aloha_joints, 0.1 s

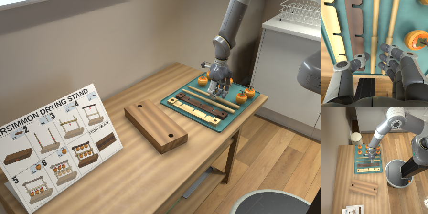R joints -5 60 -3 106 6 17 71, 551 16 873, 0 0 -100, 14 -99 0, 26, tips 0 -26 176, 30 24 178, 0 24 178, -30 24 178. Torso joints 975. Camera -125 995 1622, 61 -54 -58, -66 -75 1
[-0.083, 1.048, -0.055, 1.845, 0.106, 0.291, 1.240, 0.17, 0.000, -0.026, 0.176, 0.030, 0.024, 0.178, 0.000, 0.024, 0.178, -0.030, 0.024, 0.178, 0.975]

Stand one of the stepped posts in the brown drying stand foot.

[-0.081, 1.097, -0.050, 1.819, 0.117, 0.263, 1.244, 0.18, 0.000, -0.026, 0.176, 0.030, 0.024, 0.178, 0.000, 0.024, 0.178, -0.030, 0.024, 0.178, 0.975]
